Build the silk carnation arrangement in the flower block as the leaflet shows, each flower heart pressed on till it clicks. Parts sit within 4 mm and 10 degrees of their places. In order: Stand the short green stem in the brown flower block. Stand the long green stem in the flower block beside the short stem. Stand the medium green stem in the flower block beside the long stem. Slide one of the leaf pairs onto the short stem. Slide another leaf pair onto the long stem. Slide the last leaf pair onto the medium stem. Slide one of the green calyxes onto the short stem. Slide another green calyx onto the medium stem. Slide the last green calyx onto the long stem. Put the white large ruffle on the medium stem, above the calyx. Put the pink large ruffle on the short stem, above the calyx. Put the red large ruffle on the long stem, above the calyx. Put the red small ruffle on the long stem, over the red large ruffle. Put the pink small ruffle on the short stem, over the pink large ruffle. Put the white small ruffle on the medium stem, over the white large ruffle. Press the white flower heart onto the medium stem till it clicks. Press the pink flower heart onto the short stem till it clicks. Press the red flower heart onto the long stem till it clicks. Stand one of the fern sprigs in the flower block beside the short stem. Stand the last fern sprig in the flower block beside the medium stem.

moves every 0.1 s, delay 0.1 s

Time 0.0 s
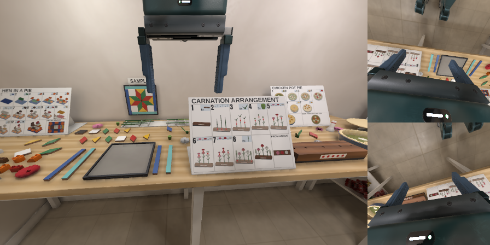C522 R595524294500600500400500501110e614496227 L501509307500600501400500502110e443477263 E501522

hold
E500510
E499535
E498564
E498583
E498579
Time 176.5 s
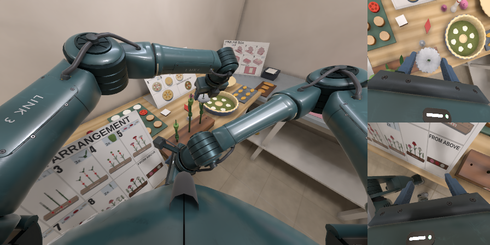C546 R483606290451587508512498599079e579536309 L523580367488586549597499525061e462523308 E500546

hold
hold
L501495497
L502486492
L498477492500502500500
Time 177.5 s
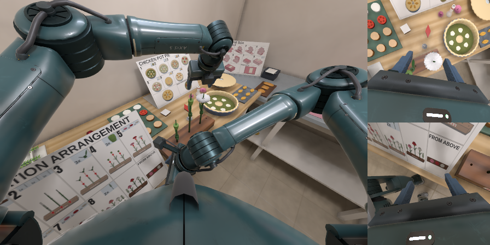C546 R483606290451587508512498599079e579536309 L515565367493586550599500514077e450513308 E500546

L463472520500513500500
L464472520500513500500
L469476518500511500500
L477482513500508500500
L486490508500505500500
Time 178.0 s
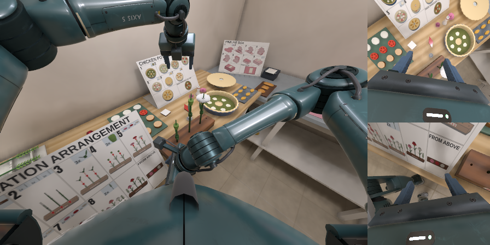C546 R483606290451587508512498599079e579536309 L496550378505586551600500490077e432510306 E500546

L494496503
hold
L500500500
hold
B497501502
B489503507
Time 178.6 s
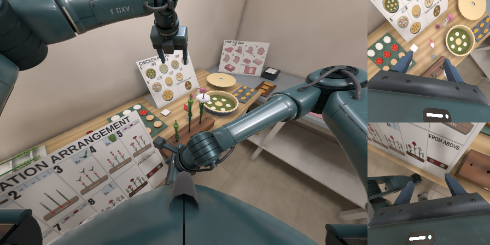C546 R483606290451587508512498599079e579536309 L492547380508586550599500486077e429510306 E500546

B479506513
B468509520
L499499498500500500500 B458512526
B449514532
L500499498 B443515535
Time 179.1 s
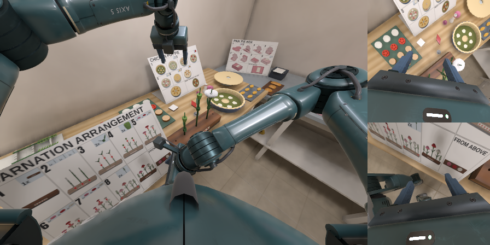C546 R483606290451587508512498599079e579536308 L492547380507586550599500486077e429510305 E500546

B440515538
B438516539
B438516539
B441515537
B445514535
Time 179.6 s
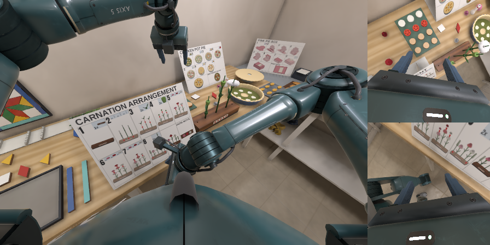C546 R483606290451587508512498599079e579536309 L492547380508586550599500486077e430510306 E500546

B451513531
B460511526
B470509519
B480506513
B491503506
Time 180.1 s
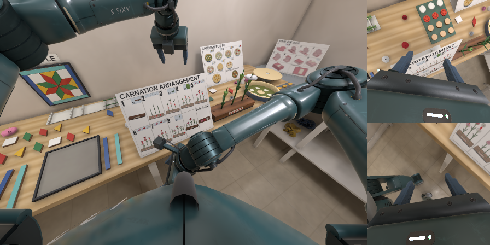C546 R483606290451587508512497599079e579536309 L492547380508586550599500486077e430510306 E500546

hold
B502503501
B502506502
B501509504
B501512505
